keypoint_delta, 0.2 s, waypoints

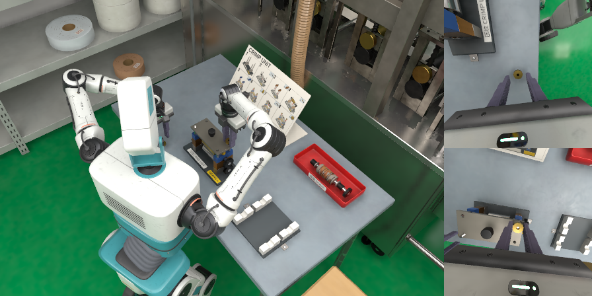R 34 1245 1064, 0 100 1, 62 1 -78, 28. L -262 1370 1189, 0 100 0, -74 0 -67, 45. Base. Camera 1422, 0 77 64, 100 0 0

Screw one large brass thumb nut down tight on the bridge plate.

R500500500522500498478500498 L500500500 B500500500
